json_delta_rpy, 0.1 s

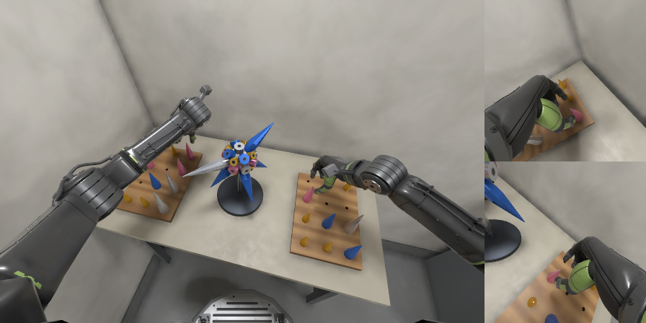R 452 -222 861, -2 23 -97, 100 7 0, 23, tips 15 20 124, 15 73 125, 6 43 74, -10 40 66, -22 39 60. L 631 198 864, 21 -7 -97, -32 -95 0, 22, tips 15 -21 124, 15 -73 126, 7 -43 74, -10 -40 66, -22 -40 59. Base. Head 0 52. Camera 99 -1 1417, 61 0 -79, 0 -100 0

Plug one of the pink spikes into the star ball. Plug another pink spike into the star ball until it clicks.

{"right": {"position": {"x": -0.5, "y": 0.2, "z": -3.1}}, "left": {"position": {"x": 0.1, "y": 0.0, "z": -4.0}}}
